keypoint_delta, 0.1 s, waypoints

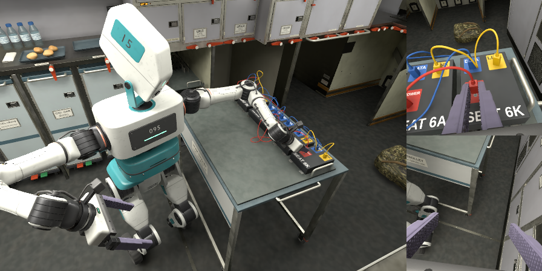R -184 662 384, 53 78 34, 54 0 -84, 128. L 511 833 898, 72 63 30, 38 0 -92, 15. Base. Camera 1728, 1 64 77, 100 -1 0

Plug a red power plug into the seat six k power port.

R500499500500501500500500500 L501510501492505512503505485 B500500500
